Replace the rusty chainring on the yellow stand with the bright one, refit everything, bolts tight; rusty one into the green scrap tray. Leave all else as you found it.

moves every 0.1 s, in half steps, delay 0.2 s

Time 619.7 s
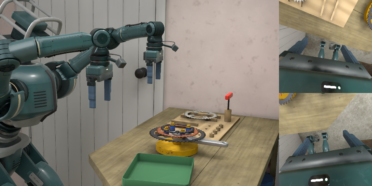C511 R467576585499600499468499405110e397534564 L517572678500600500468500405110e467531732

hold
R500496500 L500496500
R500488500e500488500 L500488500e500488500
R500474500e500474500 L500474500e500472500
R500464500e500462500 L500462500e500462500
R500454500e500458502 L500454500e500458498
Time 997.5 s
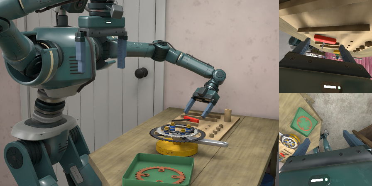C511 R476535505499600500425500434110e406502516 L561613689445571455563500422096e524545728

L491512493
L491510493
L493510495
L496506497
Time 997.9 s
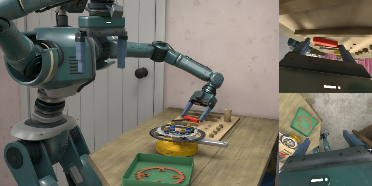C511 R476535505499600500425500434110e406502516 L559616687445571455563500422096e523545729

hold
L500500498500498500460
L500500500500500500460
L500500500500500500460
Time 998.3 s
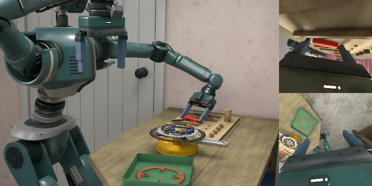C511 R476535505499600500425500434110e406502516 L558616687445571455563500422096e523546729

L500500500500500500460
L500500500500500500490
L500500500500500500490
L500500500500500500490
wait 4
L500490500
L500478500e499484504
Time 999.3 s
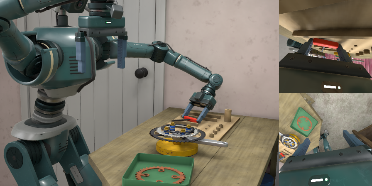C511 R476535505499600500425500434110e406502516 L558616687445571455563500422079e523546730

L500458500
L502442500500500498500
L508436503503502490500
L516438502505502480500
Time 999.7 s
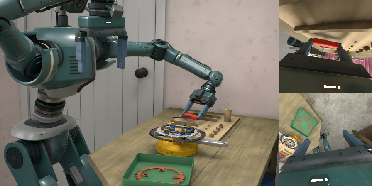C511 R476535505499600500425500434110e406502516 L558610687446571455563500423079e522541732

L526444501508504469500
L536452503511506459500
L540462503512508455500
L542472504512508453500
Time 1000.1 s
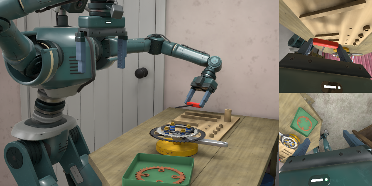C511 R476535505499600500425500434110e406502516 L563597687459582461560492421079e518535738

L542476504514508453500
L542476504516508454500
L542476504516510454500e486486512
L542476506518510454500
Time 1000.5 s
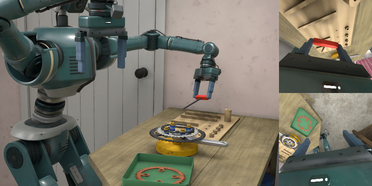C511 R476535505499600500425500434110e406502516 L572591688489595472550481416079e514533741

L542474506520508456500
L542474504520508456500
L542472504520510456500
L542470506522508457500
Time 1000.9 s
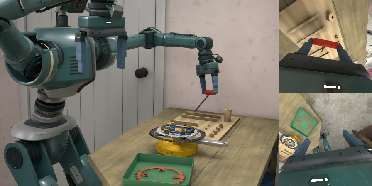C511 R476535505499600500425500434110e406503516 L580586689517597484539479410079e512531743

L540470505524508457500
L540470505524508457500
L540470505524508457500
L540470503526506459500
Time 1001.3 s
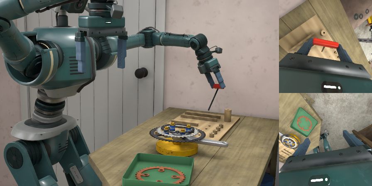C511 R476535505499600500425500434110e406503516 L591579690551586500525485404079e511531744

L536474503523504463500
L530482502520504468500e507496493
L518498502513504480500e505498495
L508510501505502491500
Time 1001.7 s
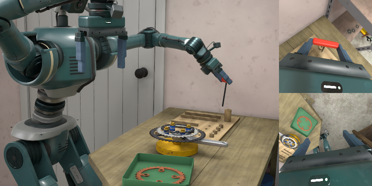C511 R476535505499600500425500434110e406502516 L599573691574567511518497402079e512531743

hold
hold
hold
L498506500
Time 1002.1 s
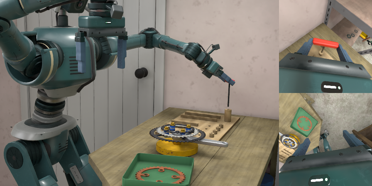C511 R476535505499600500425500434110e406502516 L601574691578561513516500401079e512531743

L500514498
L500516500
L500512500
L500508500
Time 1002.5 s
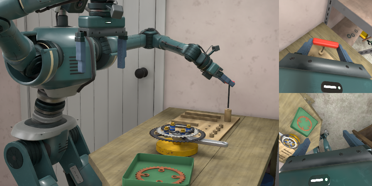C511 R476535505499600500425500434110e406502516 L601577691578561513516500401079e513532742

L500506500
L500508500
L500508500
hold
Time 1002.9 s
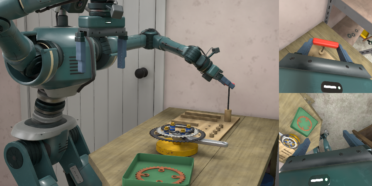C511 R476535505499600500425500434110e406502516 L601579691578561513516500401079e513532742

hold
hold
L500508500
L500518500
L500530500
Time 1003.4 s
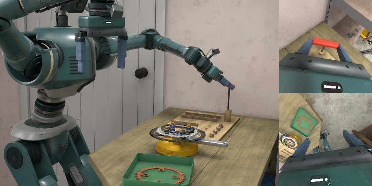C511 R476535505499600500425500434110e406502516 L601579691578561513516500401079e513532742

L500536500
L498536500
L500532500
L500524500
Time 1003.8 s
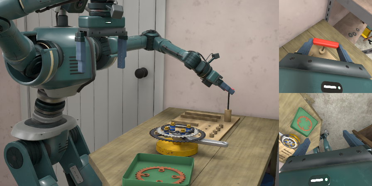C511 R476535505499600500425500434110e406502516 L601585691578561513516500401079e514534741

L500516500
hold
hold
hold
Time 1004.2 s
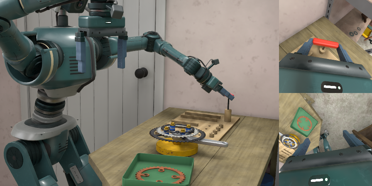C511 R476535505499600500425500434110e406502516 L601591691578561513516500401079e515535741

L498500500500500500517
hold
L500500500
hold
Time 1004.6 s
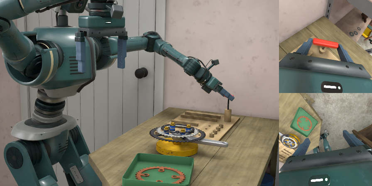C511 R476535505499600500425500434110e406502516 L601591691578561513516500401092e515535741

hold
hold
hold
hold
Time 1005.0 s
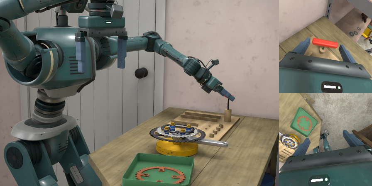C511 R476535505499600500425500434110e406502516 L601591691578561513516500401096e515535741

hold
hold
hold
hold
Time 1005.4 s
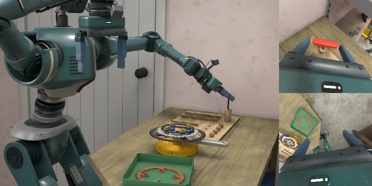C511 R476535505499600500425500434110e406502516 L601591691578561513516500401096e515535741

L498490500
L496476499e496488503
L494460499
L494450499502502502500
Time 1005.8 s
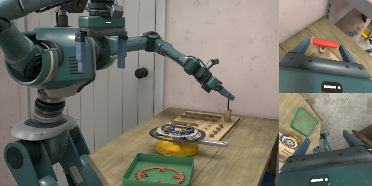C511 R476535505499600500425500434110e406502516 L600589691578561513516500401096e514534741

L496456501511510511500
L498470502521520521460
L502488500534534535460
L504502501541548544460
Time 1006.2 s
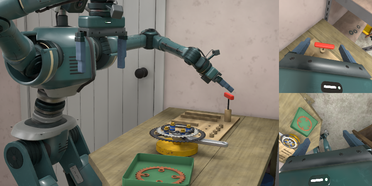C511 R476535505499600500425500434110e406502516 L599580691575565512511507401096e513532742

L504506501538556547466
L502508500534560549500
L502506500530564546500e525476463
L502506500526566546500
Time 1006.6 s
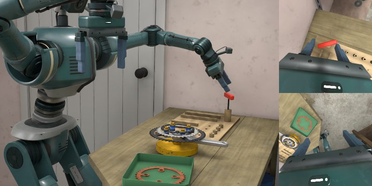C511 R476535505499600500425500434110e406502516 L600580691554584509469530410061e516528738

L502504500520568545500
L500506498514572544500
L500504500509570541500
L500502500503564539500
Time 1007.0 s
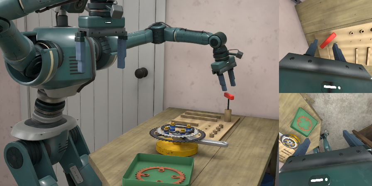C511 R476535505499600500425500434110e406502516 L600582691521598504416520450050e524524726

L500506500501546526500
L500512500498526512500
L502508502499510504500
hold
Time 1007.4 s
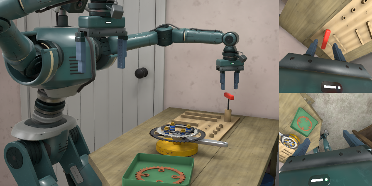C511 R476535505499600500425500434110e406502516 L600583691502600500402502481050e529526717

hold
hold
L500500502
hold
L500504500500500500490
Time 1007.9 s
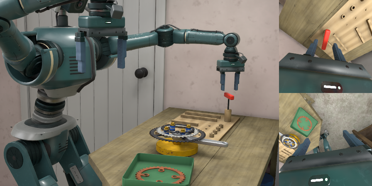C511 R476535505499600500425500434110e406502516 L600583691501600500401501483050e529527716

L500512500
L500526500502500500500
L500542500e502512498
L500554498e507514495
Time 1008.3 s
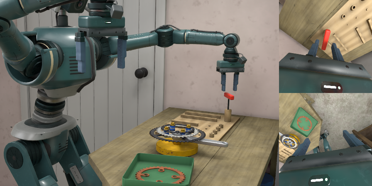C511 R476535505499600500425500434110e406502516 L600585691501600500401501483040e530528716

L500558500
L500552500
L500542502
L502530500
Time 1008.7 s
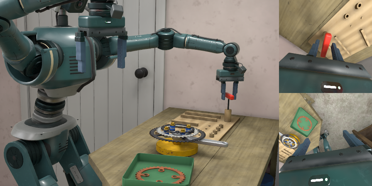C511 R476535505499600500425500434110e406502516 L600597691500600501401501483040e530532715

L500522500
L500514500
hold
hold
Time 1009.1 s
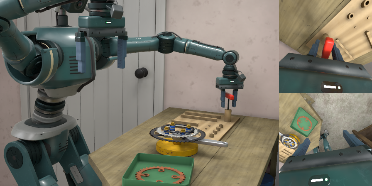C511 R476535505499600500425500434110e406502516 L600603691501600501401501483040e531534715

L500500500500498500460
hold
hold
hold
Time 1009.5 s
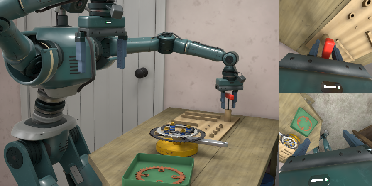C511 R476535505499600500425500434110e406502516 L600604691501600501402501483029e531535715

hold
hold
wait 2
L500488500
L500476500
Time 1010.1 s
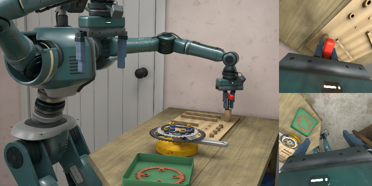C511 R476535505499600500425500434110e406502516 L600604691501600501402501482018e531535715

L500460500
L500446498
L500428498e496468499
L498418498e496462497
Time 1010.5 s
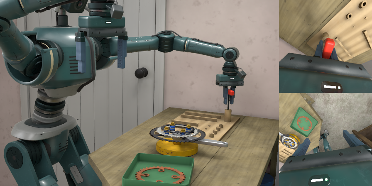C511 R476535505499600500425500434110e406502516 L600595691501600501402501482018e530531716

L495424493e496466497
L490442485500496500500
L477466463500490500500
L463486443500484500500
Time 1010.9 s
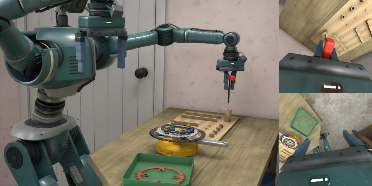C511 R476535505499600500425500434110e406502516 L599580689501600501402501481018e529524716

L451496425500478502500
L445498414500474502500e499484492
L443500410500474500500e500482488
L443500410498474500500e502484482
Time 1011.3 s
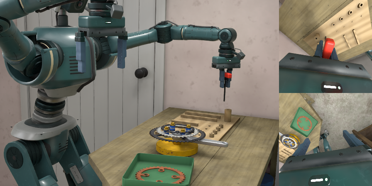C511 R476535505499600500425500434110e406502516 L591578676500600501405501469018e528523716

L441500409498474500500
L443500412500474500500
L443498410500474502500
L443500410498474502500e508484455
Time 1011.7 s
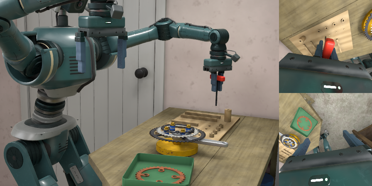C511 R476535505499600500425500434110e406502516 L577578653501600501414502448018e529518710

L443500410498474500500e507482450
L443498412500472500500e505484444
L443500412500472500500e504486438
L443500410498474500500e502488436
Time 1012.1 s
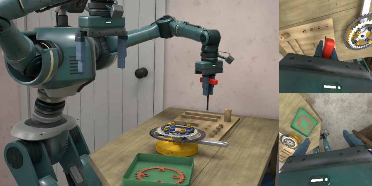C511 R476535505499600500425500434110e406502516 L566578636501600501425501434018e531516702

L443500410498474500500e501492432
L447500414500476500500e495488431
L453500427500478500500
L464500441498482500500
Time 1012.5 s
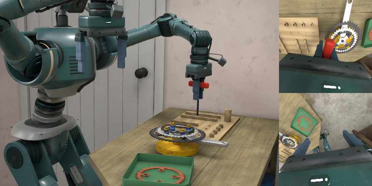C511 R476535505499600500425500434110e406502516 L554578616501600501439501420018e531513688

L477504463498490500500
L488508482500496500500
L497506494500498502500
hold
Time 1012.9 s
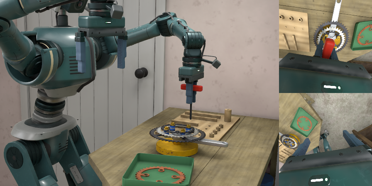C511 R476535505499600500425500434110e406502516 L547579604501600501449501414018e530512676

hold
L500500502
hold
L498508502
L496514503
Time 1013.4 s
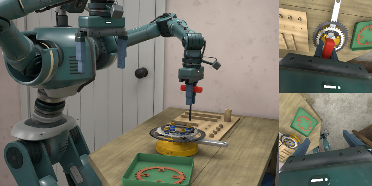C511 R476535505499600500425500434110e406502516 L547579604500600500449500414018e530513676

L496516503
L496514503498502498500
L498512502
L498510500
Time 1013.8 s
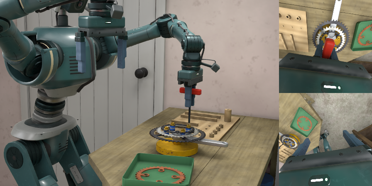C511 R476535505499600500425500434110e406502516 L546583605500600500449500414018e531514677

L500508500
L500508500
hold
hold
